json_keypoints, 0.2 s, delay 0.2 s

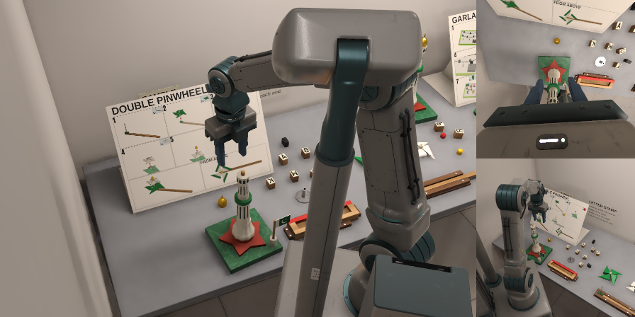R 268 379 255, 0 -1 -100, 74 -68 0, 50. Camera -605 160 1116, 70 16 -70, 22 -98 -1
{"arm": {"points": [268.3, 379.2, 375.5, 242.6, 402.1, 255.3, 294.0, 354.9, 255.6]}}

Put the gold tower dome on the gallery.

{"arm": {"points": [308.7, 409.2, 291.3, 278.8, 427.0, 171.3, 338.6, 391.1, 171.4]}}
